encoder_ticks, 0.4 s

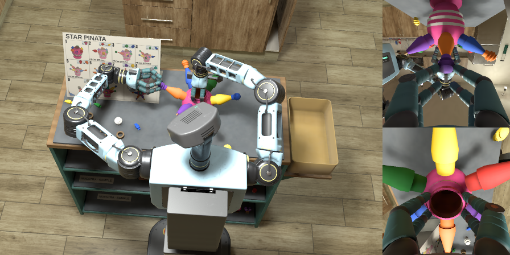R joints 122 5 -118 76 -52 78 65, 487 13 1032, 0 0 -100, -99 11 0, 54, tips 19 -35 131, 19 36 131, -19 35 131, -19 -35 131. L joints 87 60 -102 77 3 78 -15, 503 185 1064, -8 -100 -4, 100 -8 0, 22, tips 19 19 131, 19 -19 131, -19 -17 130, -19 14 130. Torso joints 676. Base. Camera -635 45 2566, 53 -1 -85, 5 -100 4
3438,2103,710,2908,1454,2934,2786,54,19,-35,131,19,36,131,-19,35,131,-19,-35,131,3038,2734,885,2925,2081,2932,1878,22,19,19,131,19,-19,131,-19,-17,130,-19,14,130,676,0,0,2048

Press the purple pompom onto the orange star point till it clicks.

3439,2101,710,2906,1458,2938,2786,53,19,-36,131,19,36,131,-19,36,131,-19,-37,131,3070,2731,845,2923,2104,2937,1871,23,18,21,131,19,-20,131,-19,-19,130,-19,16,130,671,0,0,2048
